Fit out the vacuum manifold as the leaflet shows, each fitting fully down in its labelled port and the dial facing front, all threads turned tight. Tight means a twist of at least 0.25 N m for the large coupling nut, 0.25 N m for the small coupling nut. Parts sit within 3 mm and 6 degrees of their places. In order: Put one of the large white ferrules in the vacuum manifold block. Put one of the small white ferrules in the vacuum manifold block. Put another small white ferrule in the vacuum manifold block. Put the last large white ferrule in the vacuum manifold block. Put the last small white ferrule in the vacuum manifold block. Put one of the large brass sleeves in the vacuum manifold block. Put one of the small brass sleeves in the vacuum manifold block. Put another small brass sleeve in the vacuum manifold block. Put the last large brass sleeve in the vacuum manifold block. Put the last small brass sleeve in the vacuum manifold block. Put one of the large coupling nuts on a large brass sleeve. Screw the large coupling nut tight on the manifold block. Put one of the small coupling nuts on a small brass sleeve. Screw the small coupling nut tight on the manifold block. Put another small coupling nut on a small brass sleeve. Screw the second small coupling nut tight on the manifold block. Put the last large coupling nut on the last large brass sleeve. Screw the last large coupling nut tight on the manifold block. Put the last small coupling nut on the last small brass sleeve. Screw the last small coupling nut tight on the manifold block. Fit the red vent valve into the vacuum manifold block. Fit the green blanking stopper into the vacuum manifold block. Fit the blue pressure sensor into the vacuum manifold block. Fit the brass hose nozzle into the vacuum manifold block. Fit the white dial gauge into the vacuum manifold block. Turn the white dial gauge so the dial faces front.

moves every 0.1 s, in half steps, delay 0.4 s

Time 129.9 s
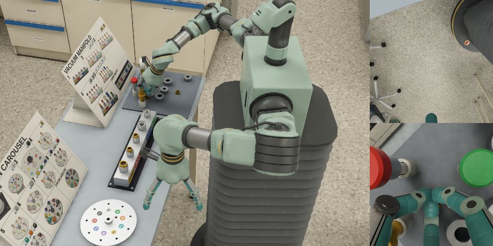C543 R458827655466592520594532511000t500493647i506504648m493504647e531750685 L492758460500600500501500600142t500582647i571459647m429459647e547676422

R515500480
R514498482m505497497
R512498483
R509496489
R507494495
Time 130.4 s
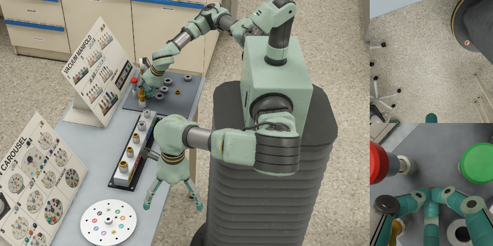C543 R459828654466592520594532511000t500493647i506504647m494504647e530751685 L492758460500600500501500600142t500582647i571459647m429459647e547676422

R504484499
R502476500t500504498
R502476500
hold
hold
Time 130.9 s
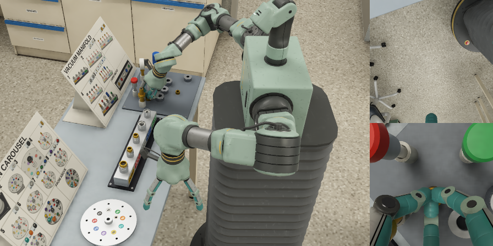C543 R461827651466592520594532511000t500493647i506504647m493504647e530751685 L492758460500600500501500600142t500582647i571459647m429459647e547676422

hold
hold
R500492500495500489500m505498497
R498486500489500478500i495498497
R498480502484500470500
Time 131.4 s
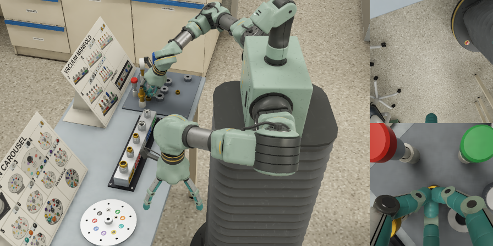C543 R461824651466592520594532511000t500493647i506504647m493504647e531750685 L492758460500600500501500600142t500582647i571459647m429459647e547676422

R498478500480500467500
R498482498480500465500
R499488496480500465500
R500496496482500470500t500498499i501501499m500500499
R500504496483500474500t500487500i510506500m490506500
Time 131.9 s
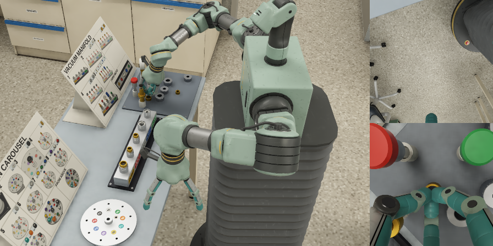C543 R461823651475595516597524510000t500493647i506504647m493504647e529748685 L492758460500600500501500600142t500582647i571459647m429459647e547676422

Rt500480500i517510500m484510500
Rm485509500
hold
Rt500498500i504502500
hold
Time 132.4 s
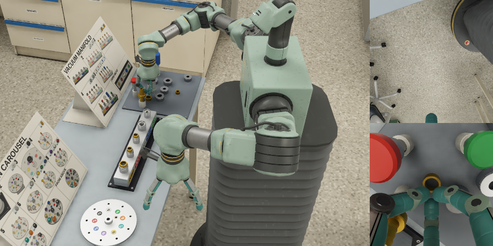C543 R461822651498600502600502508010t500486646i511507647m489506646e524747683 L492758460500600500501500600142t500582647i571459647m429459647e547676422

hold
R500512502
R498526504t500501500i499499500m500499500
R500534504
R500534502t500504500i496497500m503498500
R500526502t500505500i495497500m504498500
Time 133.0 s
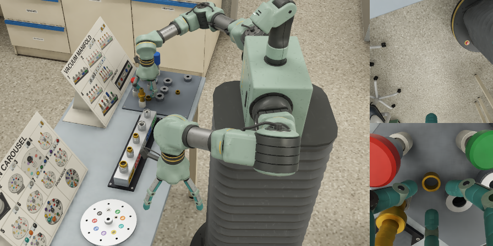C543 R461823650500600500600500508038t500473647i523514647m477514647e523748682 L492758460500600500501500600142t500582647i571459647m429459647e547676422

R502520500t500505500i495497500m504498500
R502512500t500504500m504498500
Rt500502499i497498498m503498499
Rt500505498i492496496m507496497
Rt500505498i493496497
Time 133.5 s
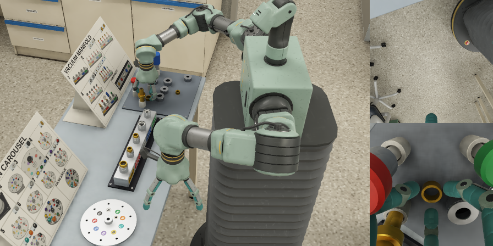C543 R461828651500600500600500508031t500477647i520512647m479512647e522750681 L492758460500600500501500600142t500582647i571459647m429459647e547676422

Rt500504499i495497499m504498499
hold
hold
Ri495497498m504498498
R502494500
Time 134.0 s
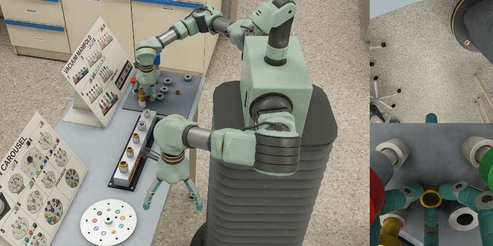C543 R461830651500600500600500508022t500481646i516509646m483510646e522751681 L492758460500600500501500600142t500582647i571459647m429459647e547676422

R502480500
R502460500
R502428498
R502404498500498500500i495497497
R503392492500492500500m504497498
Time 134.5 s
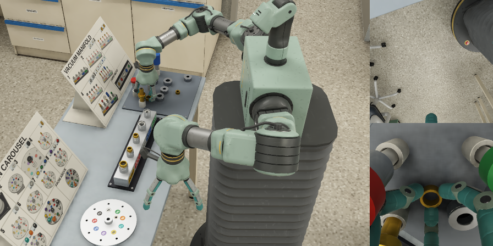C543 R461830651500600500600500508022t500481646i516509647m483510646e522751681 L492758460500600500501500600142t500582647i571459647m429459647e547676422

R502394486500486500500t500504498m505497498
R502404470500480498500i494497497
R499416456500478498500
R498430431500474498500i494496498
R499442409500472500500m506497498
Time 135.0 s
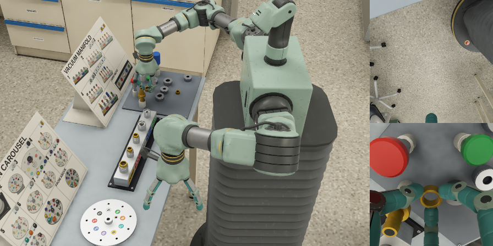C543 R461815651500600500599500510022t500481646i516509646m483510646e523745683 L492758460500600500501500600142t500582647i571459647m429459647e547676422

R498456387500468500500
R497468373500466500500i494496497
R497480363500464500500
R497492357500464500500
R498502355498462500500
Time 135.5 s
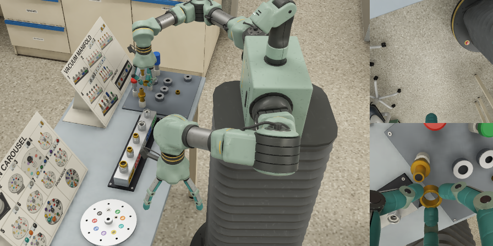C543 R460801641500600500597500524022t500481646i516509646m483510646e518739681 L492758460500600500501500600142t500582647i571459647m429459647e547676422

R497510357498462500500
R498522371498466500500
R499534389500470500500
R499542423500476500500
R502540454498482500500
